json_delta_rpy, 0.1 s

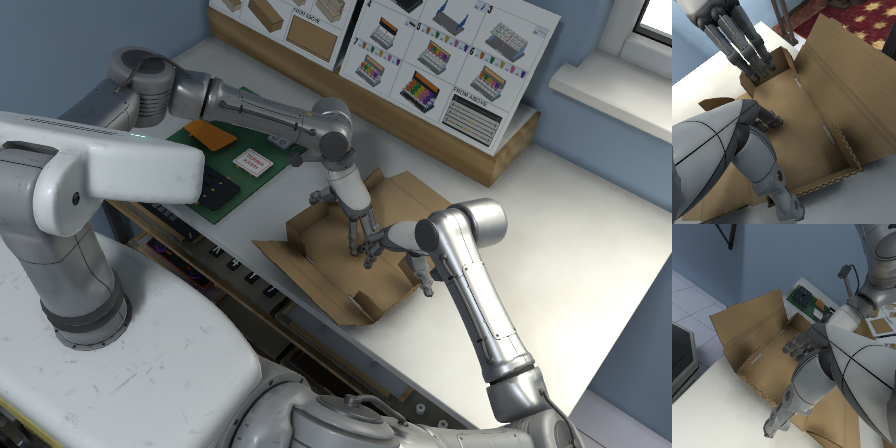R 553 -76 867, -5 0 -100, 7 100 0, 104, tips 8 -12 132, 25 108 136, 7 111 135, -11 111 131. L 623 106 813, -7 29 -96, 17 95 27, 104, tips 8 18 128, 25 -119 132, 7 -122 129, -11 -121 127. Base. Camera -95 -352 1854, 54 34 -77, 55 -84 1

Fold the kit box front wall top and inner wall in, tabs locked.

{"right": {"position": {"x": -18.0, "y": 1.7, "z": 7.1}, "rotation": {"roll": 2.3, "pitch": -2.3, "yaw": -0.7}, "grip": 0.90, "thumb": {"thumb_x": 0.2, "thumb_y": 3.2, "thumb_z": -0.1}, "index": {"index_x": -0.1, "index_y": -1.7, "index_z": 0.1}, "middle": {"middle_x": 0.0, "middle_y": -2.3, "middle_z": -0.1}, "ring": {"ring_x": 0.0, "ring_y": -1.7, "ring_z": 0.1}}}
